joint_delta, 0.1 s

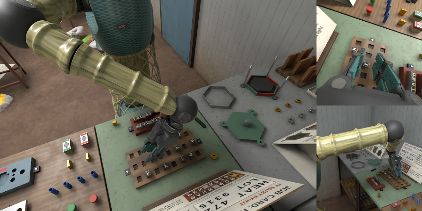R joints 103 5 55 82 92 89 -27, 799 8 931, 10 -55 -83, -98 -17 -1, 30. Torso joints 714. Base. Camera 1083 15 1529, -64 9 -76, 22 97 -6

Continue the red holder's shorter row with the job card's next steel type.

R497499499498499498500500 B500500500
